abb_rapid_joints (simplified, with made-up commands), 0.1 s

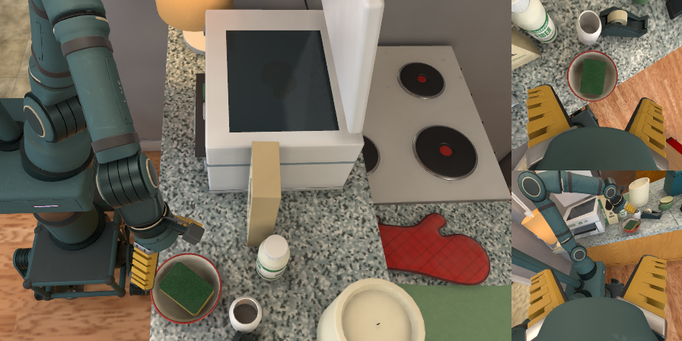R joints -25 -3 -16 99 44 95 102, 359 -87 436, -28 86 -43, 95 18 -27, 87. L joints 43 -8 16 123 -30 37 43, 399 430 171, 30 22 -93, 77 -63 10, 87. Torso joints 191. Camera 636 525 893, -49 8 -87, 6 100 5
T_ROB_R: MoveAbsJ [-25.0,-2.8,-15.5,98.9,43.8,95.3,101.8], v10, fine, tool0;
T_ROB_R: g_MoveTo 87.0;
T_ROB_L: MoveAbsJ [42.7,-8.0,16.5,123.0,-30.5,37.0,43.3], v10, fine, tool0;
T_ROB_L: g_MoveTo 86.9;
Set_torso [190.8];

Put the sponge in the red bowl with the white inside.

T_ROB_L: MoveAbsJ [42.4,-8.5,16.4,122.7,-29.8,37.9,42.8], v60, fine, tool0;
T_ROB_L: g_MoveTo 87.1;
